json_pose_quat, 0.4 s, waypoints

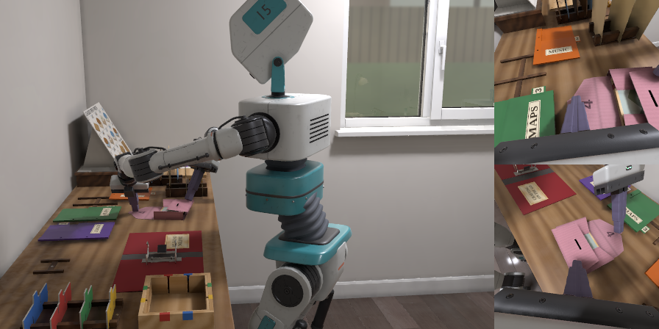R 486 -130 47, 11 54 -84, 98 -19 1, 0. L 641 -3 20, 30 -54 -79, -87 -48 0, 0. Base. Camera -606 1557 602, 44 -87 -21, -89 -45 0
{"right": {"position": [0.486, -0.130, 0.047], "rotation": [0.181, -0.738, -0.611, -0.222], "gripper": 0.000}, "left": {"position": [0.641, -0.003, 0.020], "rotation": [0.165, 0.815, -0.480, 0.280], "gripper": 0.000}, "base": [0.000, 0.000, 0.000]}

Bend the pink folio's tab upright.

{"right": {"position": [0.486, -0.130, 0.042], "rotation": [0.180, -0.739, -0.611, -0.219]}, "left": {"position": [0.644, -0.003, 0.023], "rotation": [0.165, 0.815, -0.481, 0.279]}}
